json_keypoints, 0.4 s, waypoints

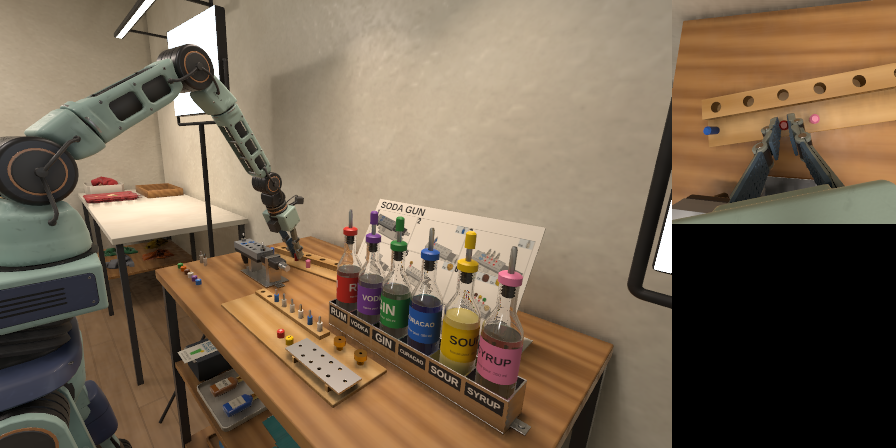R 658 181 52, 43 13 -89, 27 -96 0, 14. Base. Camera 63 -734 422, 63 74 -24, 77 -64 1
{"arm": {"points": [606.2, 165.8, 159.6, 653.0, 197.3, 52.3, 662.3, 164.4, 52.2]}, "base": [0.0, 0.0, 0.000]}

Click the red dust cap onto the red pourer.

{"arm": {"points": [587.0, 110.4, 224.3, 636.8, 132.3, 116.9, 641.1, 112.8, 116.8]}, "base": [0.0, -0.2, 0.000]}
